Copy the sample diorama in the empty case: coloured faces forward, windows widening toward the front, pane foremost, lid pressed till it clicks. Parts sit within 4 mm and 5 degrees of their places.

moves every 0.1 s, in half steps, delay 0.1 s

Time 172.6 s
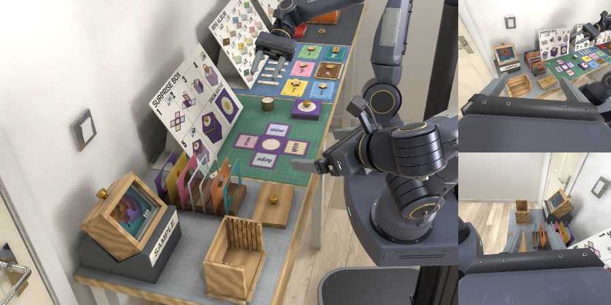C538 R506683566459544420409484538038e602629601 L530654446443546568575496566110e627634451

R415548471503500493500
R413550470501500492500
R415550471500500494500
R413550470502498494500
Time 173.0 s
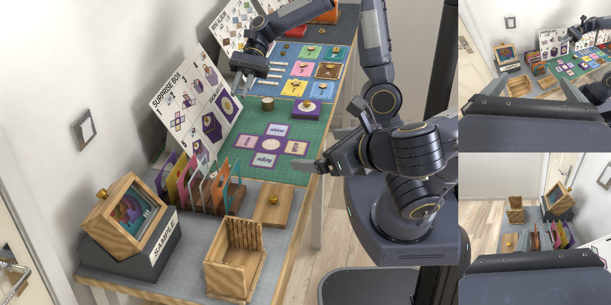C538 R487694559463547420407489536020e579632603 L530654446443546568575496566110e627634451

R412548472503498493500
R412548472503500493500
R415548471503500493500
R416548472502498494500
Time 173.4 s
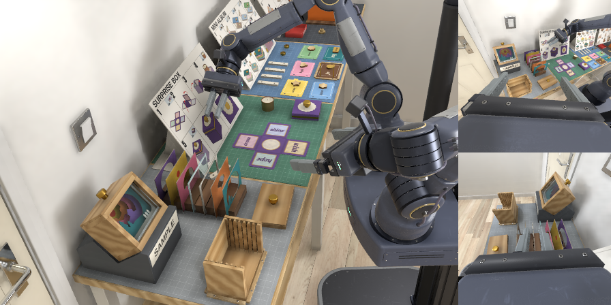C538 R468705553467551421406494535020e557640601 L530654446443546568575496566110e627634451

R415550471502498494500
R418548473503500493500
R424554475503500493500
R435558479502500496500
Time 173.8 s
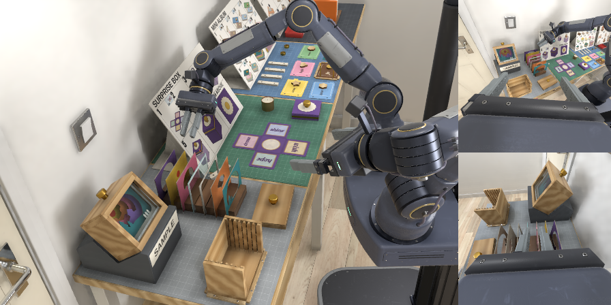C538 R449717546472555421406499533020e538653596 L530654446443546568575496566110e627634451

R456560486501500498500
R478554495
R492542499500502500500
R497530501
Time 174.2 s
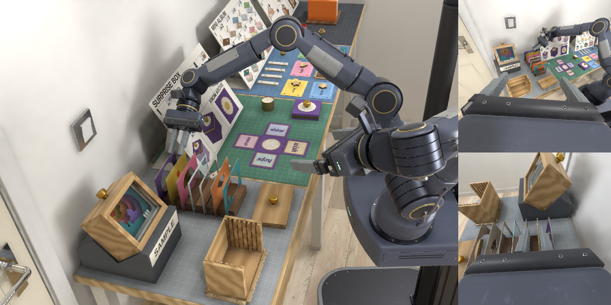C538 R443729544473555421406500533020e529662594 L530654446443546568575496566110e627635451

R502514501
hold
hold
hold
hold
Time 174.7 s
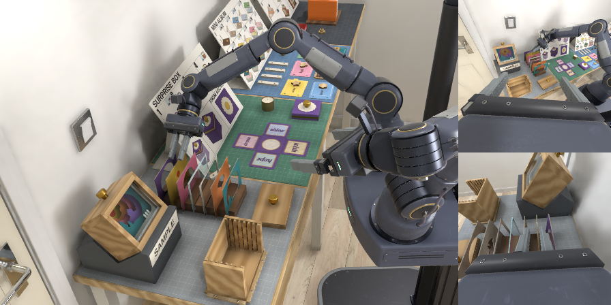C538 R443731544472555421406500533020e529663594 L530654446443546568575496566110e627635451

hold
hold
R503498503
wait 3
R496516500500498500500
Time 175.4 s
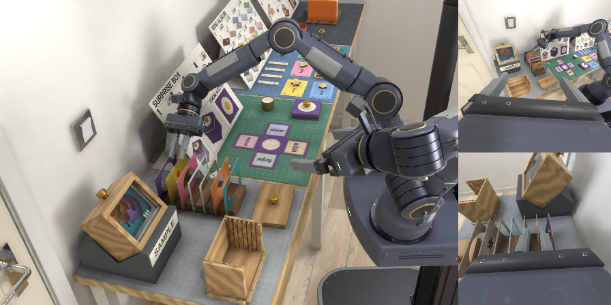C538 R443731544472555421406500533020e529663594 L530654446443546568575496566110e627635451

R491532501
R494534500
R498522499
R502510501
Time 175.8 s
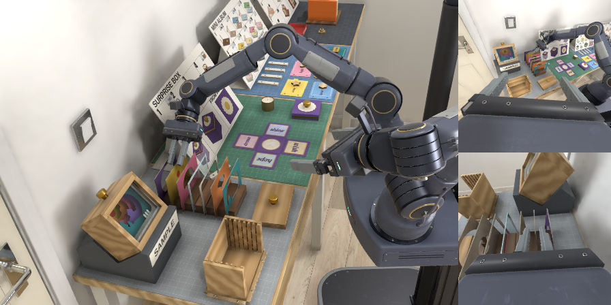C538 R441737544473555421405500532020e526668594 L530654446443546568575496566110e627635451

R504504502
hold
R502500501498500499480
hold
hold
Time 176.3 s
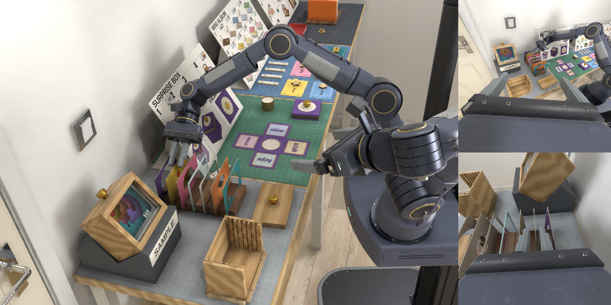C538 R441738544473556421405500532020e526668594 L530654446443546568575496566110e627635451

hold
hold
hold
hold
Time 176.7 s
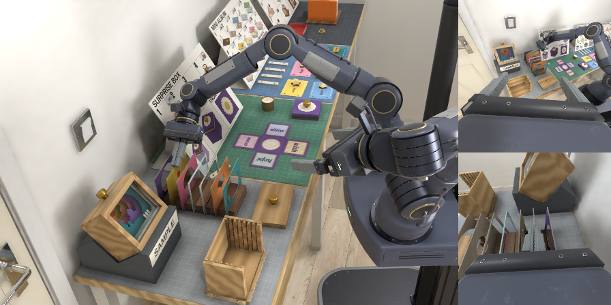C538 R441738544473556421405500532001e526668594 L530654446443546568575496566110e627634451

hold
R502470501
R501438503
R502410501
R503402499
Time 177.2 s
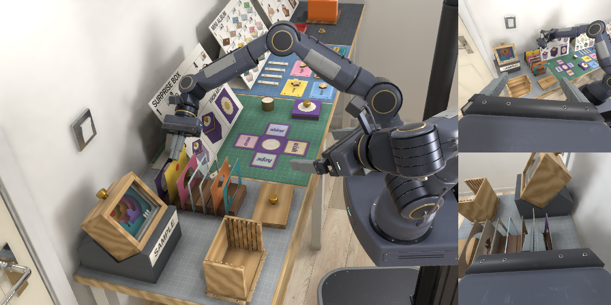C538 R441727544473555421405500532001e529663593 L530654446443546568575496566110e627635451

R503396497
R506398490
R516410468
R528432442
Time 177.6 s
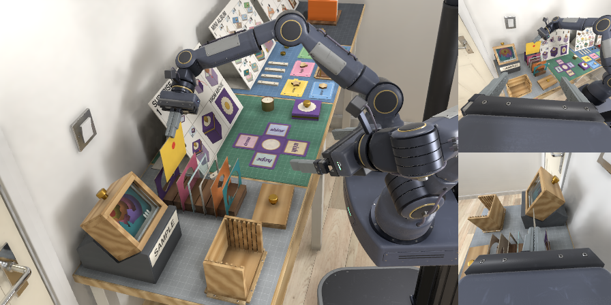C538 R443706541473555421405500532001e535654590 L530654446443546568575496566110e627635451

R537460422
R541482411
R544494405500498500500
R543498407
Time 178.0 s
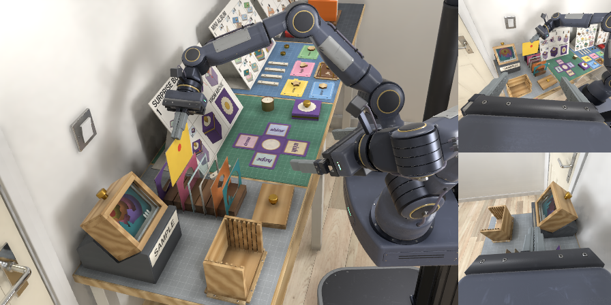C538 R451700522474555421405500532001e540647584 L530654446443546568575496566110e627635451

R542500409
R545500408
R545500408
R543500407
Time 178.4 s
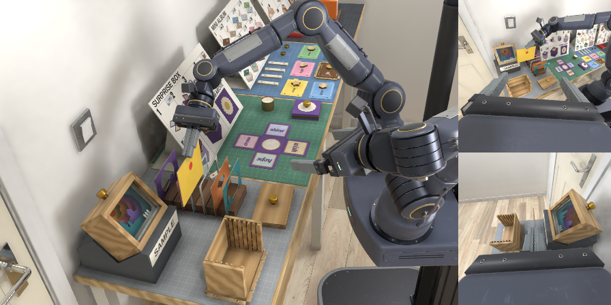C538 R459701504474555421405500532001e543644579 L530654446443546568575496566110e627634451

R543500407
R545500408
R542498414
R541498417499498502500
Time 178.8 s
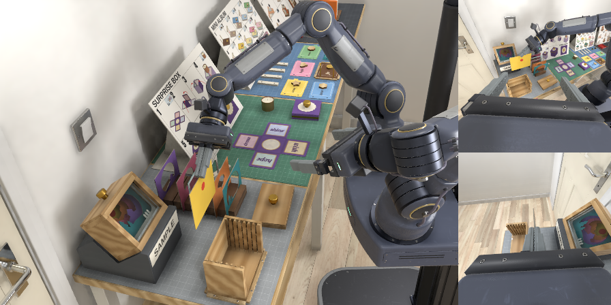C538 R469701481474555421405501532001e546641568 L530654446443546568575496566110e627634451

R533504431
R527508446
R518512466
R511516485
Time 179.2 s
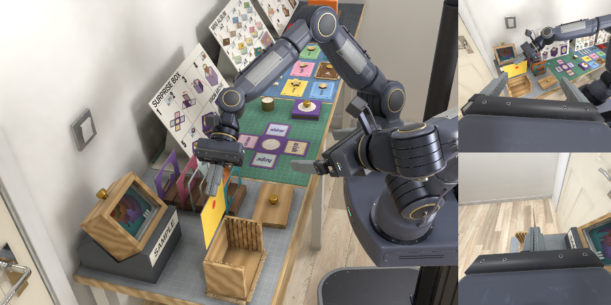C538 R475703469474555421405500531001e546642562 L530654446443546568575496566110e627634451

R503510497
R504502502
hold
hold
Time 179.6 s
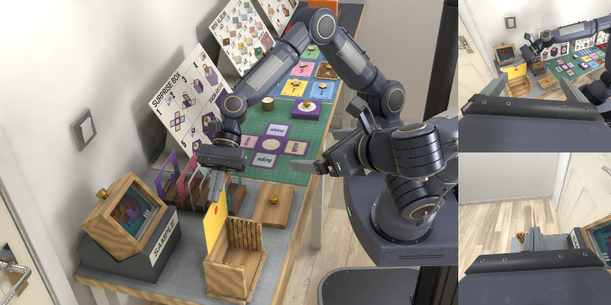C538 R475705468474555421405500531001e546643561 L530654446443546568575496566110e627634451

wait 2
R501512503501500498500
R499526502
R500530500
R502532501
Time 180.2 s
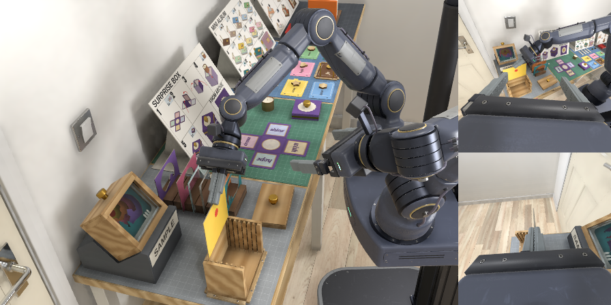C538 R475709468475556421405501531001e543644561 L530654446443546568575496566110e627634451

R503542503
R503556503
R503570503
R504574502
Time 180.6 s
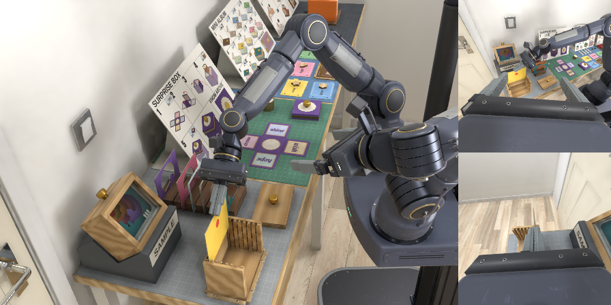C538 R475718468474556421405500531001e539648562 L530654446443546568575496566110e627634451

R504566502
R504552502
R504536502500500500500
R504524502500500500510
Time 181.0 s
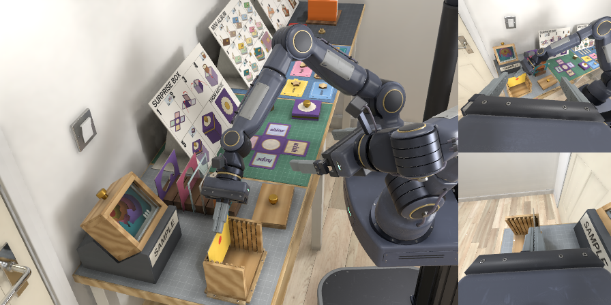C538 R475732468474556421405500531001e531656565 L530654446443546568575496566110e627634451

R504510502500500500507
hold
hold
hold
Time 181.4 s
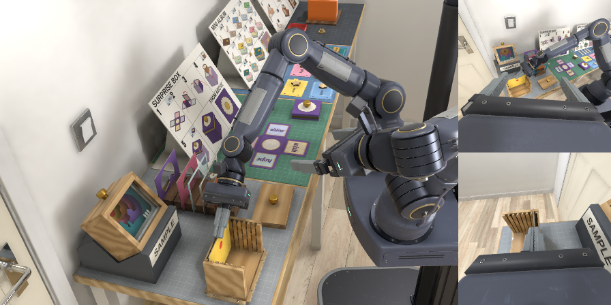C538 R475735468474556421405500531009e530658565 L530654446443546568575496566110e627635451

hold
hold
R501498503
hold
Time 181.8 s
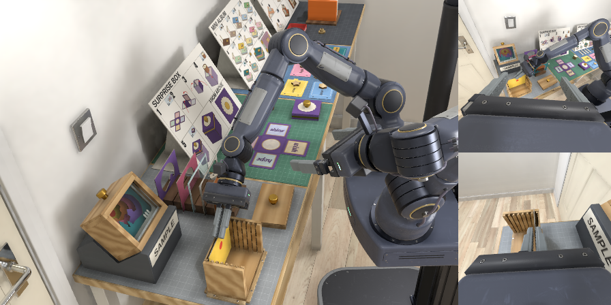C538 R475735468474556421405500531005e530658565 L530654446443546568575496566110e627635451

hold
hold
hold
R501482503
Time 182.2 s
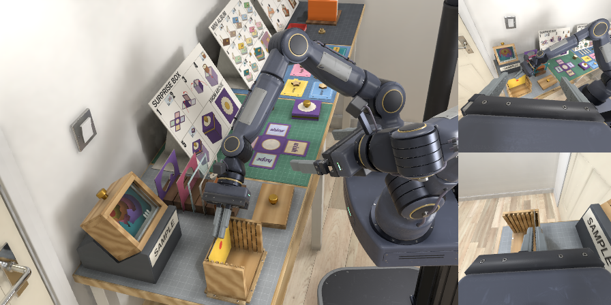C538 R475735468474556421405500531005e530658565 L530654446443546568575496566110e627634451

R502464505500500500515
R503458519
R503462534
R501478565
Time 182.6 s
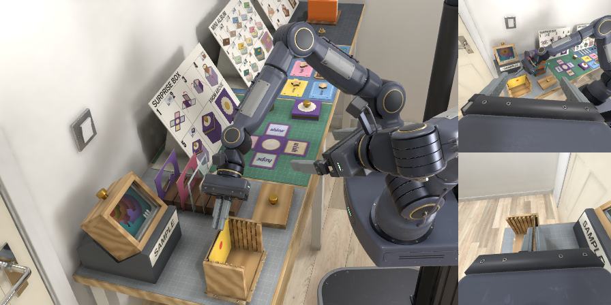C538 R475728472474556421405500531005e534652567 L530654446443546568575496566110e627635451

R501492591502500501500e518478555
R502500600
R502502600503500499500
R501504602
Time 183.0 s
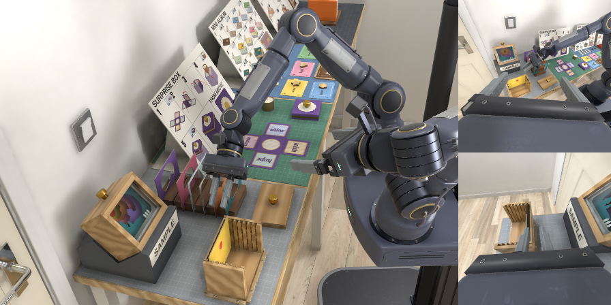C538 R475727492474557422405500532020e538648580 L530654446443546568575496566110e627634451

R500502604
R501502602
R502502598503500499500
R504504595
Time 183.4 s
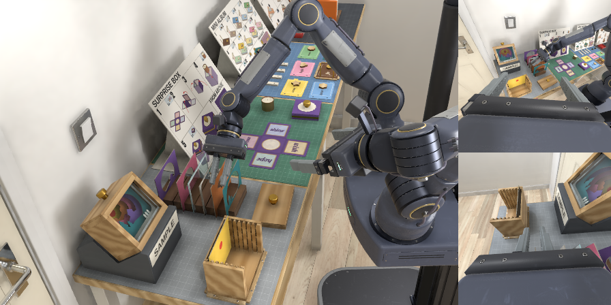C538 R474728514474558423405500532020e543646592 L530654446443546568575496566110e627634451

R501504591
R501508576502502501500
R502514557
R503518534
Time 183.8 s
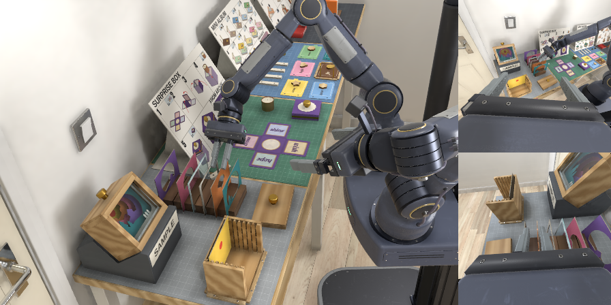C538 R475730531473559424406500533020e546646599 L530654446443546568575496566110e627634451

R501520518
hold
R502502501
hold
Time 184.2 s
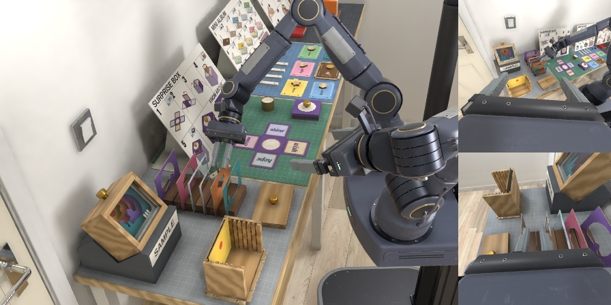C538 R475733533473559424406500533020e545647600 L530654446443546568575496566110e627634451

hold
R502512501
R502524501501498498500
R502524501
R500516500
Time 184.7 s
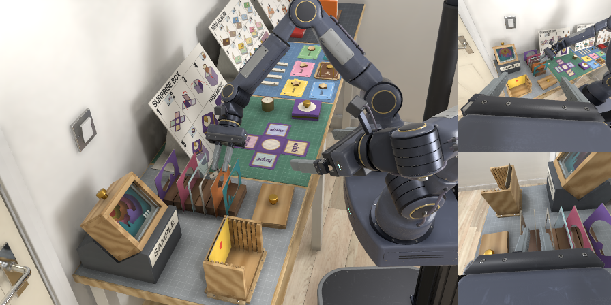C538 R474737533475559424405500532020e543650600 L530654446443546568575496566110e627634451

R503508499
hold
hold
R502498501500500500480
hold
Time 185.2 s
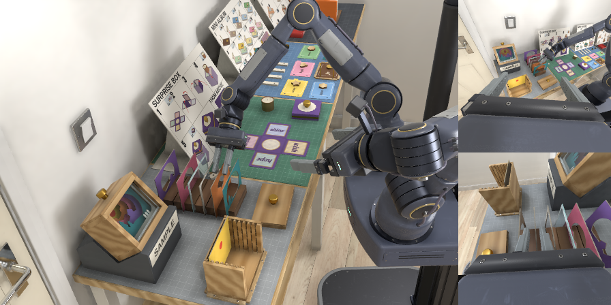C538 R474738533475559424405501532020e542650600 L530654446443546568575496566110e627634451

hold
hold
hold
hold
hold
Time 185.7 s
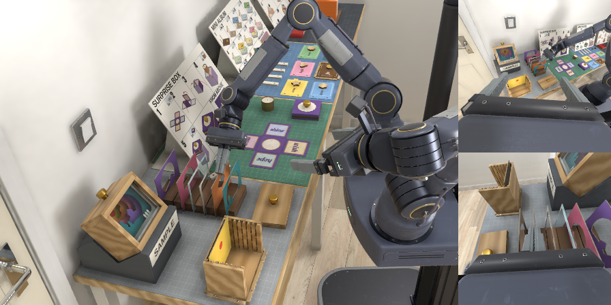C538 R474738533475559424405501532001e542650600 L530654446443546568575496566110e627634451

hold
R502468501
R502434501
R502410501
R503400499
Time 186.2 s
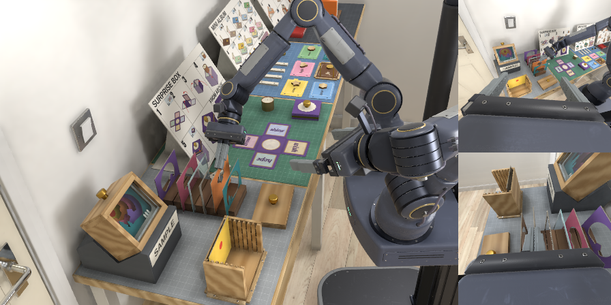C538 R474729533475559424405501532001e548644598 L530654446443546568575496566110e627635451

R503394493
R503396482
R504414454
R505440426
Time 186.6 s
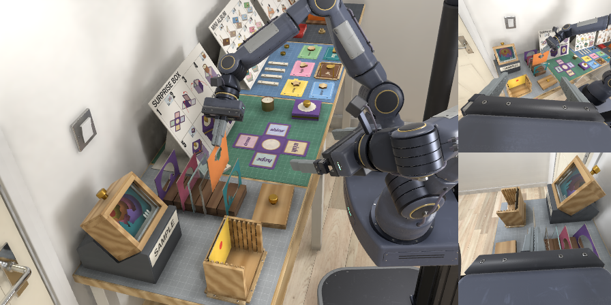C538 R475707530474559424405500532001e557637594 L530654446443546568575496566110e627634451

R507466405
R506488396
R507500395
R507500395499500502500
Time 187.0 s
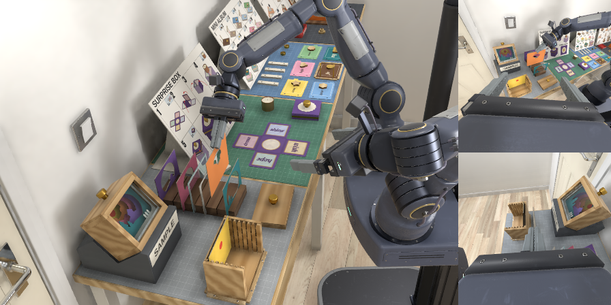C538 R476701509475560424405501532001e555637585 L530654446443546568575496566110e627634451

R509500395
R509500395
R507500399
R507502405499498502500
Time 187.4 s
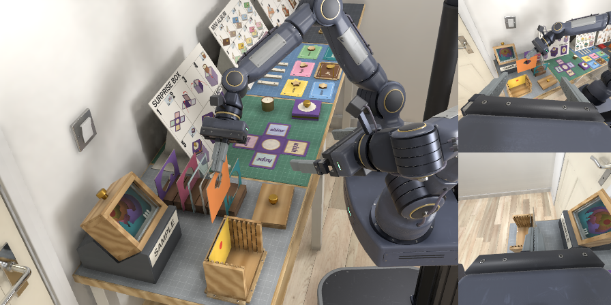C538 R477702485475559424405500532001e550638572 L530654446443546568575496566110e627634451

R506504418
R506508433
R504514458
R503516482
